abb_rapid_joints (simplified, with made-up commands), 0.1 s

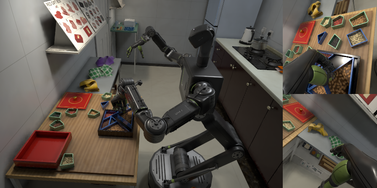R joints 44 71 -3 112 74 -102 22, 422 -413 241, 0 0 -100, 100 0 0, 96, tips 15 -12 123, 21 106 124, 4 106 125, -13 107 122, -28 104 102. L joints 77 42 -68 108 77 -83 18, 459 121 102, -17 17 -97, -69 69 24, 0, tips 15 -40 124, 23 -53 125, 6 -53 124, -10 -42 56, -22 -42 51. Torso joints 334. Base. Camera 344 1011 798, 1 -84 -54, -100 -4 4
T_ROB_R: MoveAbsJ [44.4,70.5,-2.8,111.9,73.7,-101.5,22.0], v10, fine, tool0;
T_ROB_R: g_MoveTo 96.0;
T_ROB_R: Set_thumb [15.0,-12.0,123.1];
T_ROB_R: Set_index [21.1,105.6,124.2];
T_ROB_R: Set_middle [4.0,106.3,125.3];
T_ROB_R: Set_ring [-12.5,106.7,121.6];
T_ROB_R: Set_little [-28.1,104.4,102.2];
T_ROB_L: MoveAbsJ [77.0,41.7,-68.5,107.8,77.1,-82.9,18.0], v10, fine, tool0;
T_ROB_L: g_MoveTo 0.0;
T_ROB_L: Set_thumb [14.8,-39.5,123.7];
T_ROB_L: Set_index [23.0,-53.3,124.6];
T_ROB_L: Set_middle [6.0,-52.9,124.4];
T_ROB_L: Set_ring [-10.1,-42.1,56.2];
T_ROB_L: Set_little [-21.9,-41.8,50.9];
Set_torso [334.4];
Set_base [0.0,0.0,0.0];

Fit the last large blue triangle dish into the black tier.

T_ROB_L: MoveAbsJ [76.6,41.2,-68.8,106.8,77.3,-82.9,17.1], v40, fine, tool0;
T_ROB_L: Set_thumb [16.1,-58.5,115.7];
T_ROB_L: Set_index [21.3,-44.8,121.0];
T_ROB_L: Set_middle [5.5,-44.9,120.1];
T_ROB_L: Set_ring [-10.2,-42.3,56.0];
T_ROB_L: Set_little [-21.5,-41.8,50.9];
Set_base [0.0,0.1,0.0];
